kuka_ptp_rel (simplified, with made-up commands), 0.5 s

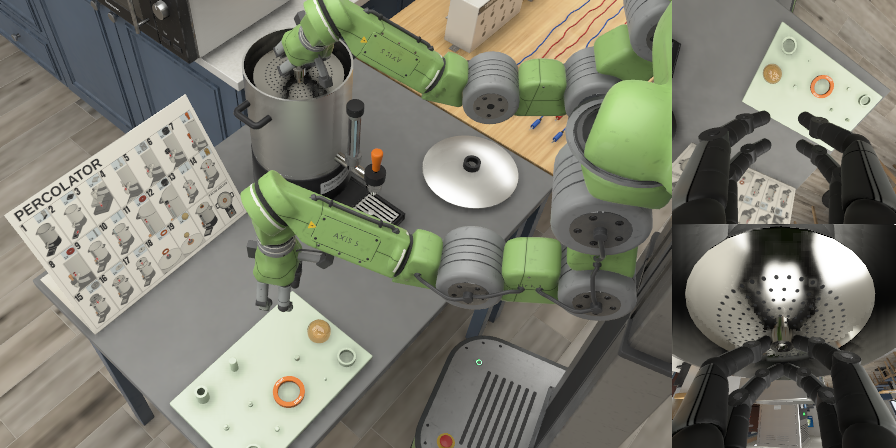R joints -19 21 49 50 112 118 95, 689 -112 339, 48 -33 -81, 57 82 0, 19, tips 19 -19 146, 18 16 146, -18 4 146, -18 -6 146. L joints 14 -15 78 47 54 -140 -35, 494 300 211, 0 0 -100, -26 97 0, 30, tips 18 23 146, 18 -23 147, -18 -23 147, -18 23 146. Torso joints 819. Base. Camera 137 813 1256, 26 -53 -81, -89 -45 1

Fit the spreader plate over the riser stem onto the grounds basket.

R: PTP_REL {A1 0.00, A2 -0.28, A3 -0.98, A4 0.36, A5 0.69, A6 -1.18, A7 1.07}
R: GRIP(4.1)
L: GRIP(30.0)
